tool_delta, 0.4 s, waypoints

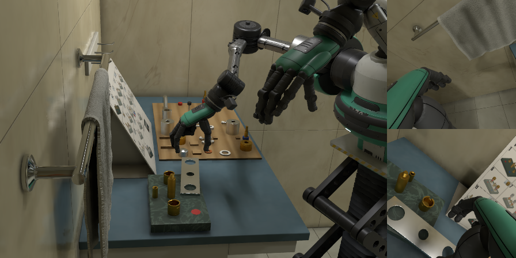R 24 558 1161, 0 100 0, -99 0 -13, 70, tips 15 5 124, 24 89 125, 6 89 125, -10 40 66, -21 39 59. L 182 268 734, 0 100 0, 89 0 45, 96, tips 15 12 123, 21 -106 124, 4 -106 125, -13 -107 122, -28 -104 102. Base. Camera 669, 2 39 92, 100 -5 0

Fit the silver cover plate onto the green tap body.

R494499571501499514501t500499500i500500500m500500499r500500500l500500500 L500500499 B500500500
